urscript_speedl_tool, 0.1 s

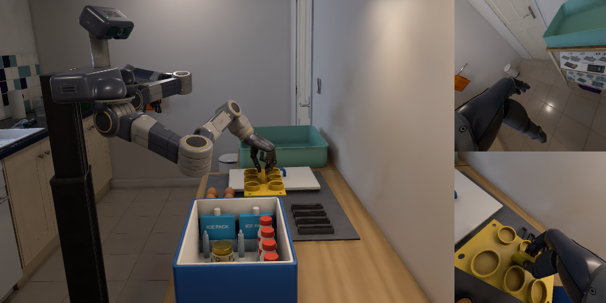R 108 439 1343, 1 100 0, 100 -1 -1, 6, tips 15 34 124, 23 55 125, 6 55 125, -10 42 56, -22 42 51. L -404 340 2038, 0 100 0, -58 0 -81, 96, tips 15 12 123, 21 -106 124, 4 -106 125, -13 -107 122, -28 -104 102. Base. Camera 612, -1 27 96, 100 4 0

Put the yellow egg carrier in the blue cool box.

speedl(in_tool([-0.185, -0.060, -0.132, 0.00, 0.00, 0.00]), a=5) # right
rq_move(255) # right
set_thumb([0.000, 0.000, 0.000]) # right
set_index([0.000, 0.000, 0.000]) # right
set_middle([0.000, 0.000, 0.000]) # right
set_ring([0.000, 0.000, 0.000]) # right
set_little([0.000, 0.000, 0.000]) # right
speedl(in_tool([0.000, 0.000, 0.000, 0.00, 0.00, 0.00]), a=5) # left
rq_move(0) # left
set_thumb([0.000, 0.000, 0.000]) # left
set_index([0.000, 0.000, 0.000]) # left
set_middle([0.000, 0.000, 0.000]) # left
set_ring([0.000, 0.000, 0.000]) # left
set_little([0.000, 0.000, 0.000]) # left
set_base([0.000, 0.000, 0.00])
